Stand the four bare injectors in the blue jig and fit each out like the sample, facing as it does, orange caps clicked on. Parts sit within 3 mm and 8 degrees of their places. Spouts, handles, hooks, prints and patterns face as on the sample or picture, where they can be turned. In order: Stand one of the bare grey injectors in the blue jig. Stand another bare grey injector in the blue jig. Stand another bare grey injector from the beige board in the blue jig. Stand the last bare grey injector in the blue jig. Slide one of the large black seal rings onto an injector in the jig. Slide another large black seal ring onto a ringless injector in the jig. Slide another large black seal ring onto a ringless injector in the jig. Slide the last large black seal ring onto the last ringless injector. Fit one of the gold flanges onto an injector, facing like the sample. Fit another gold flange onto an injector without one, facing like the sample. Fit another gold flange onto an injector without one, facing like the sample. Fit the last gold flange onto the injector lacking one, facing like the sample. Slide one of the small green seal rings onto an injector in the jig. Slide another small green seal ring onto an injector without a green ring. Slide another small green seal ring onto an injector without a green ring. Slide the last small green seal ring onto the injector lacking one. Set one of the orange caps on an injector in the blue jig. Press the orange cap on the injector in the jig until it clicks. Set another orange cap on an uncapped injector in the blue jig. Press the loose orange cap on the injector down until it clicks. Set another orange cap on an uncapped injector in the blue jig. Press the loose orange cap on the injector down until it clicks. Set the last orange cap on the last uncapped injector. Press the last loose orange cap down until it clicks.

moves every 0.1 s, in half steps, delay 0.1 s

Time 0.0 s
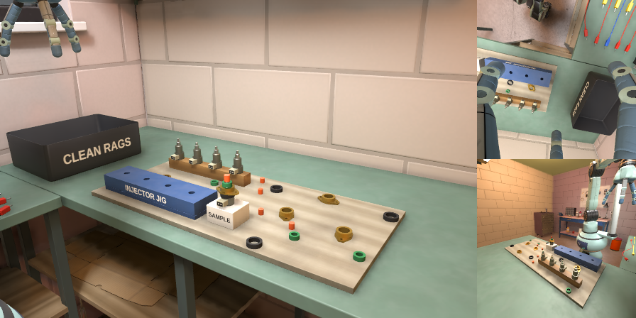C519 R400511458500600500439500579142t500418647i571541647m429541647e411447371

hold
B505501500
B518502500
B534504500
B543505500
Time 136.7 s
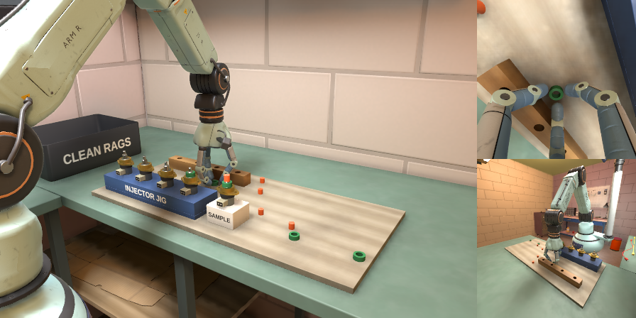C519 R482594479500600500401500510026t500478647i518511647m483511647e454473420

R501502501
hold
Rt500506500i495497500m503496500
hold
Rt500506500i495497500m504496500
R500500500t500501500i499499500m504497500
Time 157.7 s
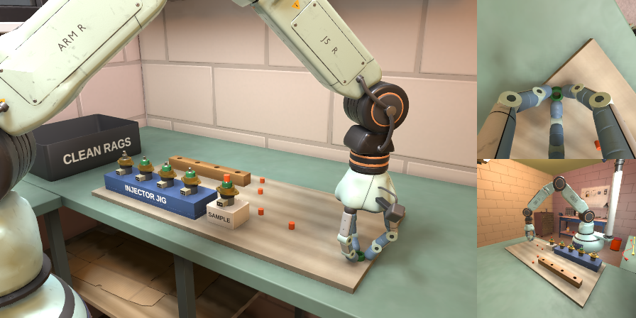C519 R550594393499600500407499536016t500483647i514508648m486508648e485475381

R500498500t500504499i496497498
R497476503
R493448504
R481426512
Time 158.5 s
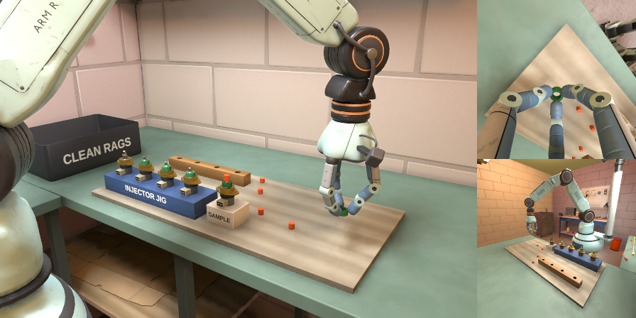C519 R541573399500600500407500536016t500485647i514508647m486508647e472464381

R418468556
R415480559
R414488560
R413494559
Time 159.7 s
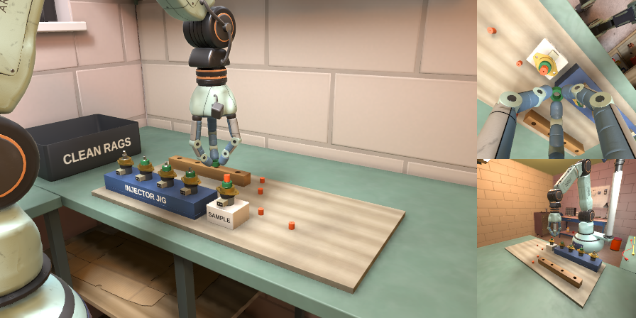C519 R484565439500600500407500536016t500485647i514508647m486508647e441449385

R415498559
R415498559
R414498560500500500500
R413498562
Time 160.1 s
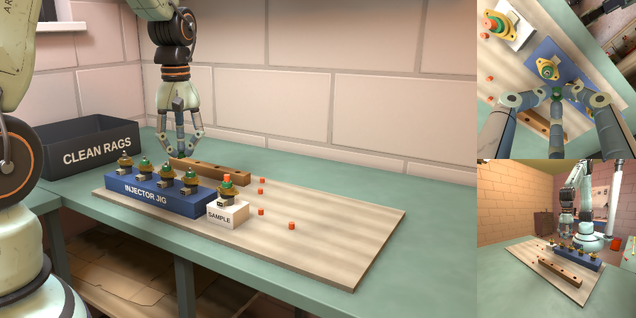C519 R465565451500600500407500536016t500485647i514508647m486508647e437449387

R414498563
R414498563
R414500560
R413500562
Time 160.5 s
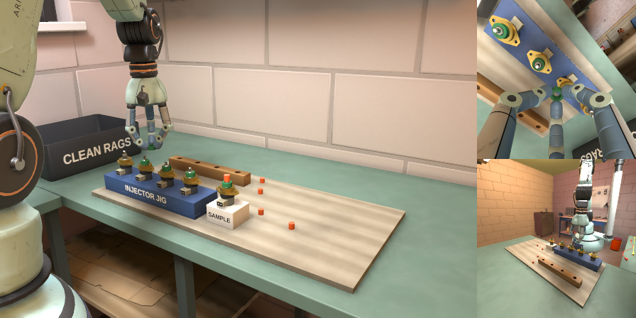C519 R448564463501600500407501536016t500485647i514508647m486508647e434450394

R418504559
R431510550
R449514536
R474510519
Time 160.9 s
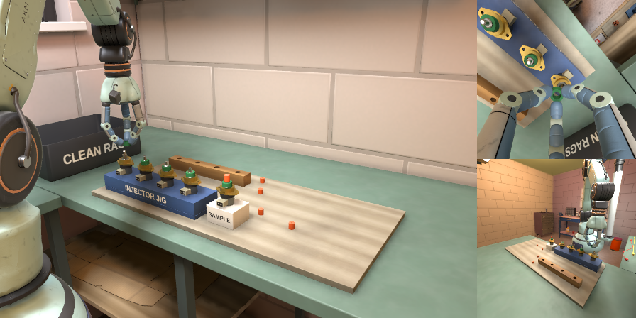C519 R429566476501600499407501536016t500485647i514508647m486508647e429454403

hold
hold
hold
R501510499
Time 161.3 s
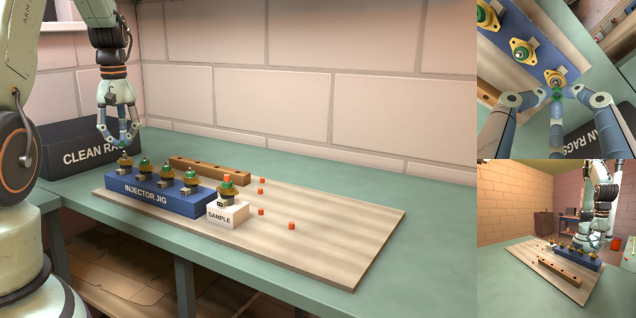C519 R427566478500600500407500536016t500485647i514508647m486508647e429455405

R503522497
R504524499
R503518500
R501514499
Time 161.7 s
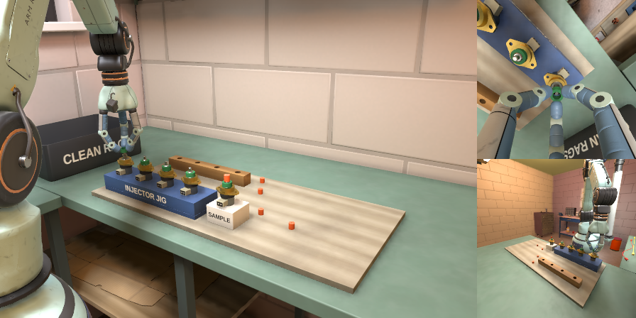C519 R428570478500600500407500536016t500485647i514508647m486508647e429456407

R500510500
hold
hold
R500510500t500505498i495496498m505497498
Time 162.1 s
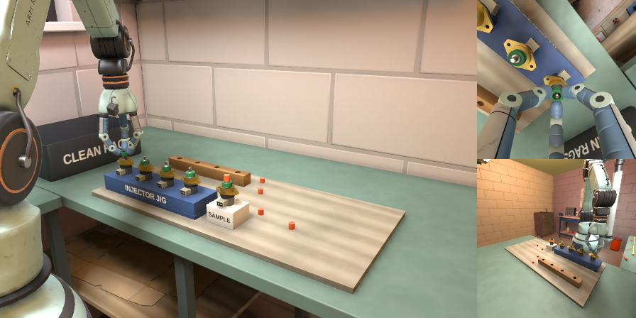C519 R428572478500600500407500536016t500485647i514508647m486508647e429456408

R499520501t500507497i493494496m508496496
R499526501i492494496
R500528500
R500524500m507496497
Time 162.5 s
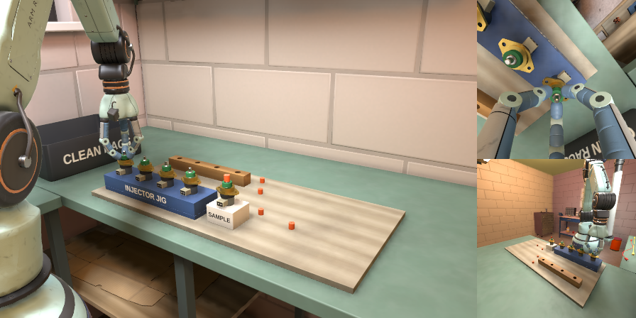C519 R427575478500600500407500536015t500485647i514508647m487508646e429457410

R501524499
R501526499
R501522499
R501512499
R501502499
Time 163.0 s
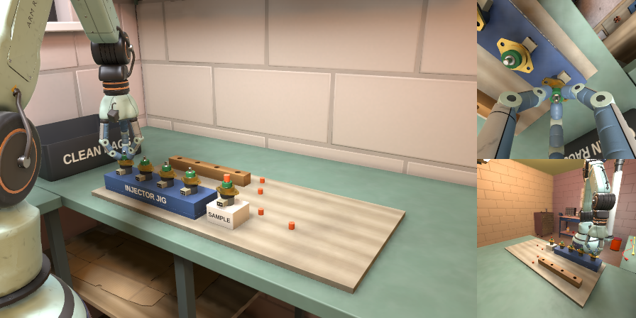C519 R427575478500600501407499536015t500485647i513507646m486508646e429457410

R500500500
Ri491494496
hold
hold
Rt500503499i495497498m504498498
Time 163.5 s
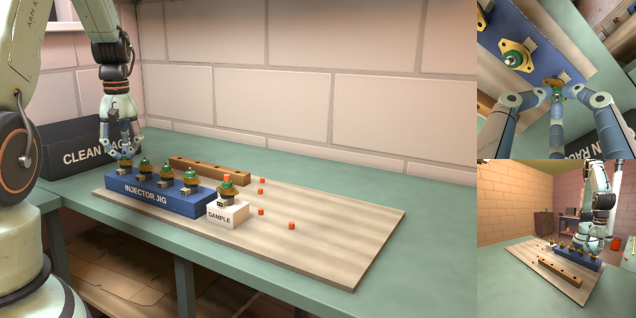C519 R427575478500600500407500536015t500485647i514508647m486508646e429457410

Rt500501500i500499500m501500500
Rt500498500i502501500m498501500
Rt500496500i504502500m496502500
Rt500494500i505502500m495503500
Rt500495500i504502500m496502500
Ri502501500m499500500
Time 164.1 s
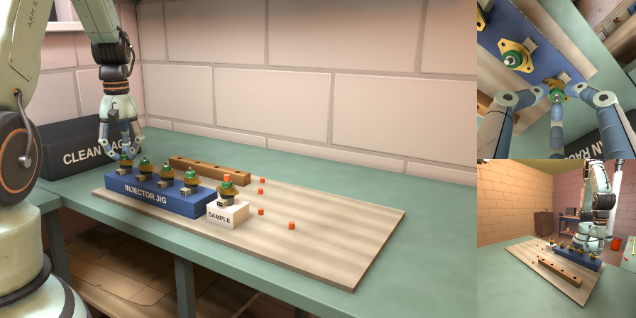C519 R427575478500600500407500536025t500480647i518510647m482511647e429457410

Rt500500499
R504488499
R511466498
R533456494
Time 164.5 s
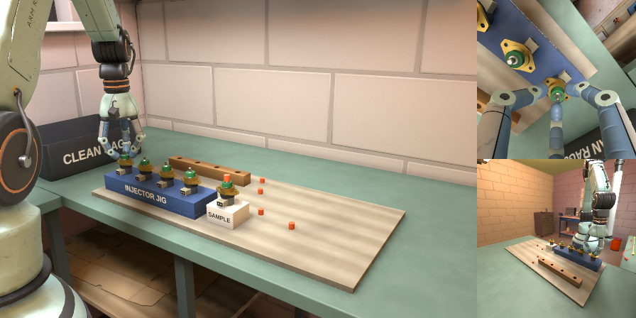C519 R428573478500600500407500536027t500479646i519511647m482510647e429457409

R563462488500504500500
R585478487
R598496486500504500500
R601510486500506500500
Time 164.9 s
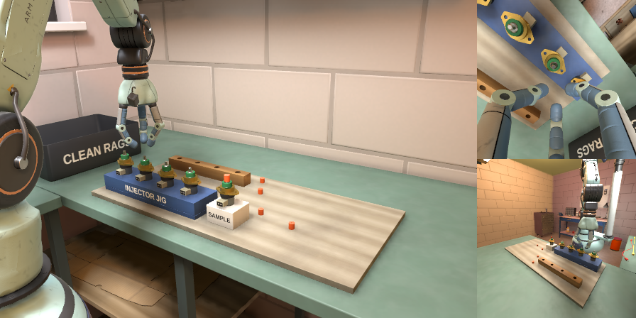C519 R443566475500600500407500538027t500479646i519511647m482510647e433454404

R600520484500506500500
R598524483499506499500
R600526484499506499500
R598528486499506499500
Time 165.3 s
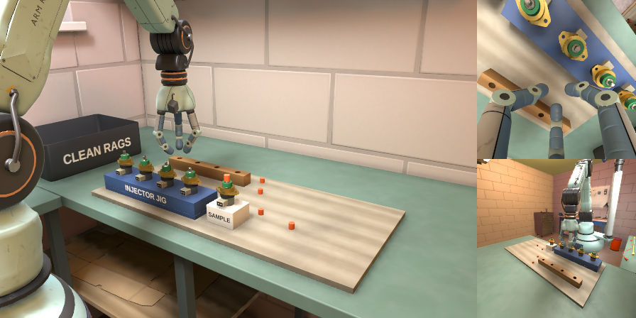C519 R465571472499600500409499542027t500479646i519511647m482510647e440457404

R598528486501506499500
R597528484501504499500
R596528483499504499500
R597528484499506499500
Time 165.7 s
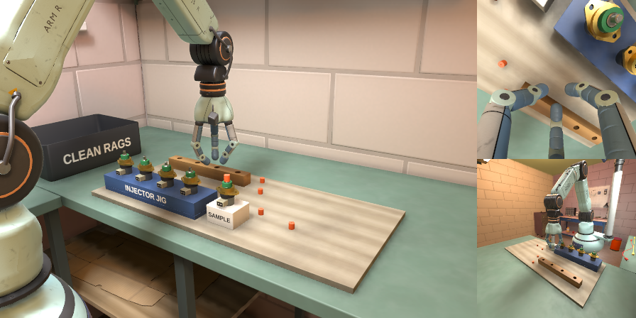C519 R487577468499600500411499545027t500479646i519511647m482510647e450462407

R600528484500506497500
R591524487501504499500
R574520489501504499500
R547514492
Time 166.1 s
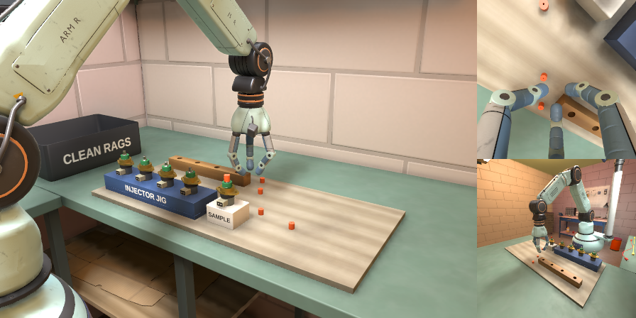C519 R507583465499600500413499549027t500479646i519511647m482510647e461469410

R520506495
R503500500
hold
hold
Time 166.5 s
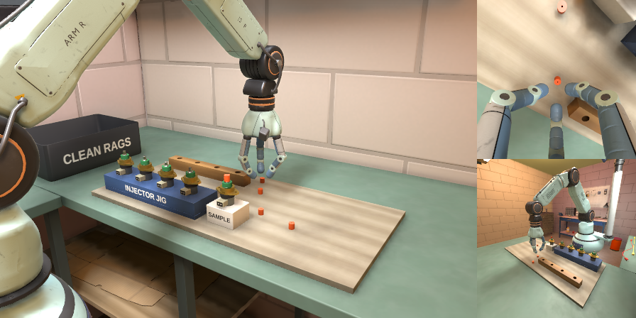C519 R512584464500600500413499549027t500479646i519511647m482510647e464472410

R499518499
R496536498
R497542500
R500536500
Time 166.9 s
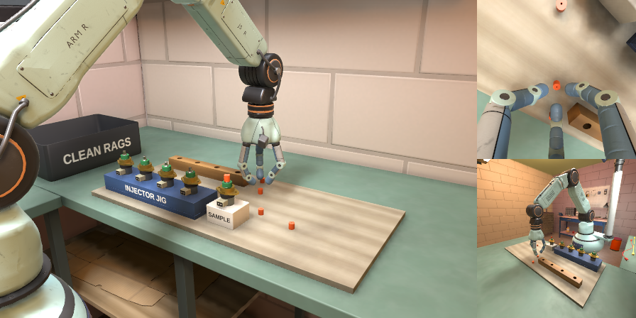C519 R511588464500600500413500549027t500479646i519511647m482510647e465473411

R499528499
R500518500
R500510500
hold
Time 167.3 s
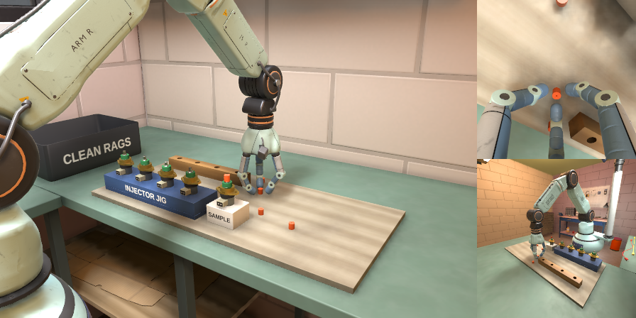C519 R511594464500600500413500549027t500479646i519511647m482510647e467476413

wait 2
Rt500504500i495497499m504498500
hold
Rt500504500i495497500m504498500
Rt500504500i496498500m505498500
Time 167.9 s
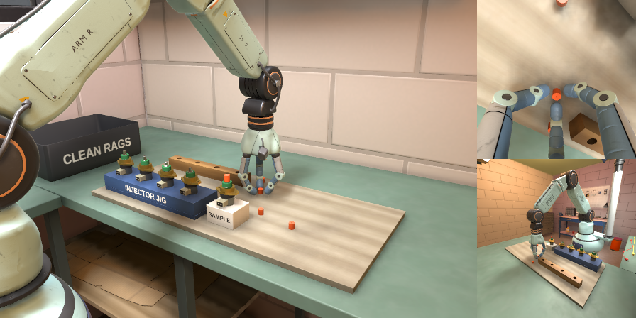C519 R511594464500600500413500549020t500482646i516509646m484509647e467476413

Rt500504500i496498500m504498500
Rt500504500i495497500m505497500
Rt500504500m505497500
Rt500502500i499500500m505497500
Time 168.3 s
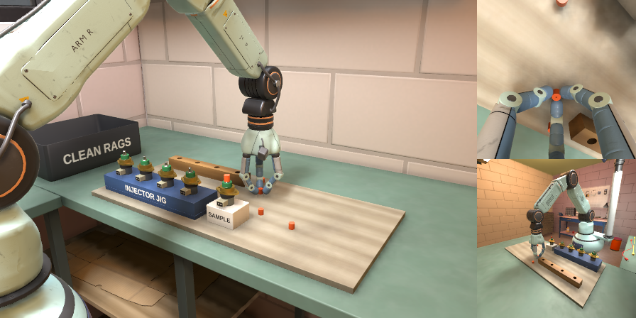C519 R511594464500600500413500549011t500486646i511507647m489507647e467476413

Ri497498498m503498498
Rt500505497i492495495m506496495
Ri492495496m505497496
Ri493496497
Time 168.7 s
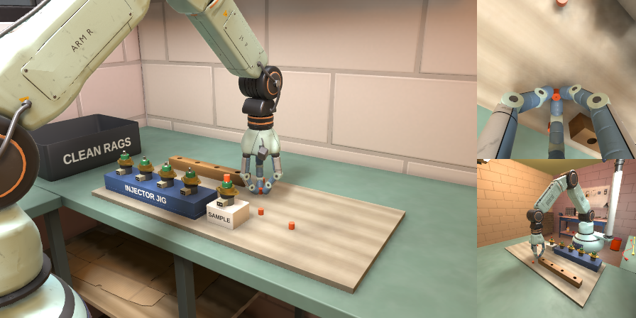C519 R511594464500600500413500549008t500487647i511506647m491506647e467476413

R493490495t500504498
R481474491
R464458484
R444450475
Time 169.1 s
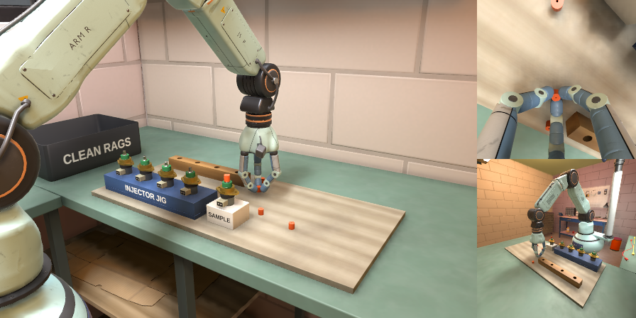C519 R509592463500600500413500549008t500487646i510506647m490506646e465473412

R432446467
R426446464
R425448466t500505498i493495496m506496497
R425448466t500506497i492495495m507496496
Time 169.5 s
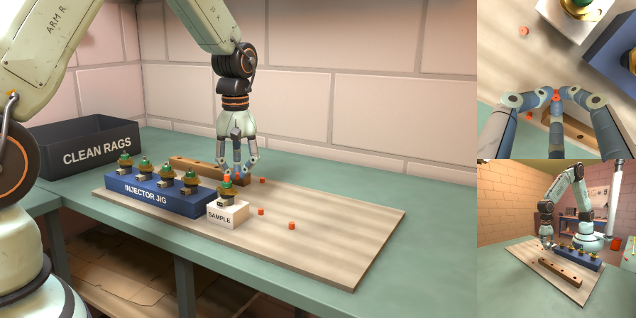C519 R495580457500600501413500549008t500487646i510506647m490506646e454461403

R425448466499500501500m508496496
R428452466
R438464471
R454484480
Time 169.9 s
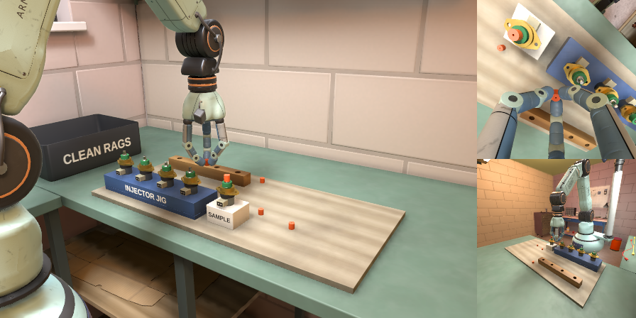C519 R479569449500600501413500549007t500487646i510506646m491505646e442451391

R472496488
hold
hold
hold
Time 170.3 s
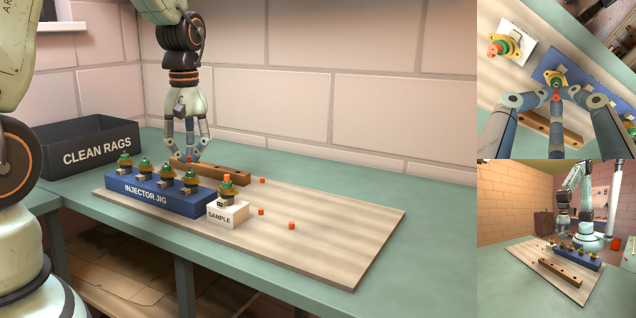C519 R472567446500600500413500549007t500487646i510506646m491506646e438449387

R500510500
R500518500
R500520500
R500516500
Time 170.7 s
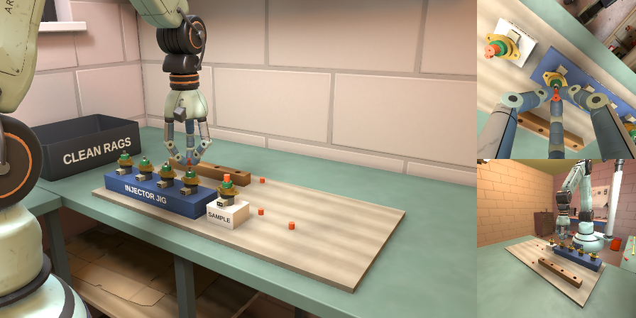C519 R472568446500600500413500549007t500487646i510506646m491506646e439450388

hold
R500502500
hold
hold
R500508500t500512494i485491490m514492491
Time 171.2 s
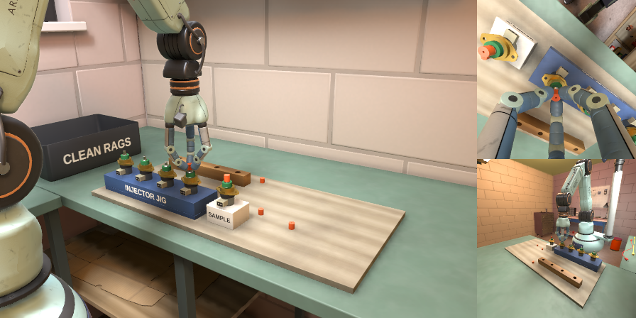C519 R472571446500600500413500549007t500487646i510506646m491506646e440450389

R500518500t500519489i476486482m523486483
R500522500t500522486i473484478m526484479
R500526500i473484479
R500528500i474484480m525485481
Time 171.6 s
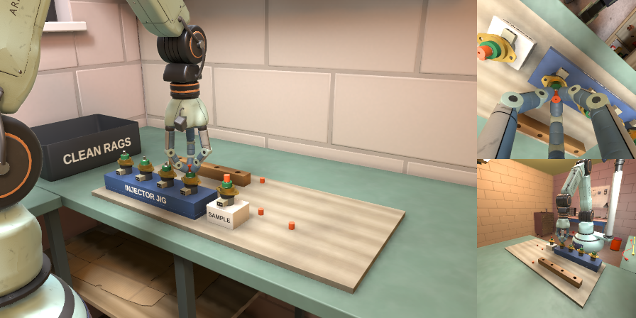C519 R472573446500600500413500549005t500488645i509505645m491505645e440451390

R500532500t500521488i473485480m526485480
hold
R501528499
R501514499
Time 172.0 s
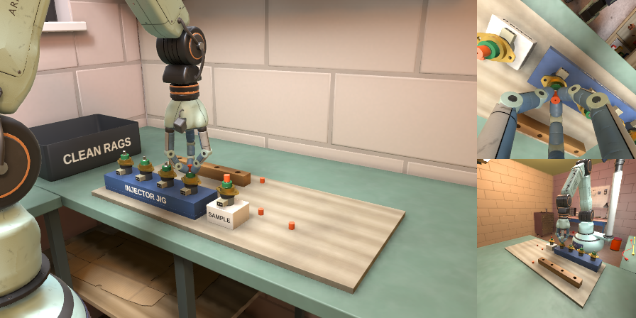C519 R472573446500600501413500549005t500488645i509504644m492504644e441451391

R500500500
R500500500
hold
hold
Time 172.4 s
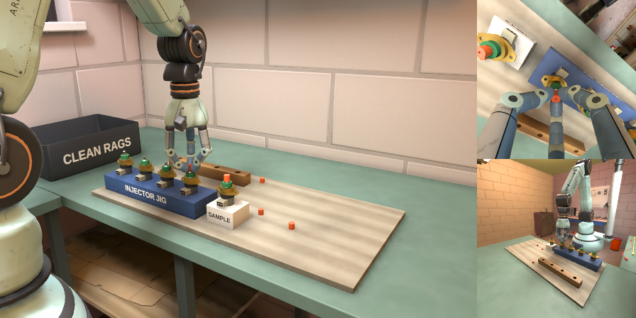C519 R472573446500600500413500549005t500488645i509505645m492505645e440451390

R500500500
hold
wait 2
R500500500
hold
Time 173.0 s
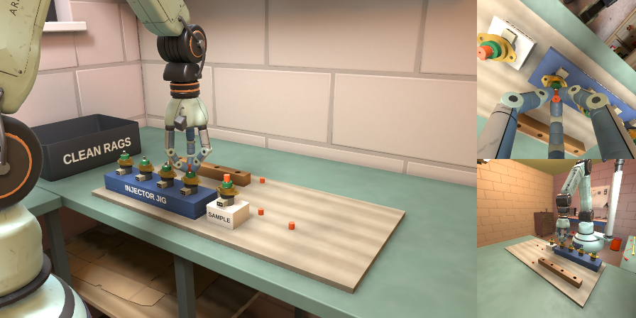C519 R472572446500600500413500549005t500488645i509505645m491505645e440451390

hold
hold
Rt500520488i474485480m526486480
Rt500510495i487492492m513493492
Rt500499500i500500501m500500501
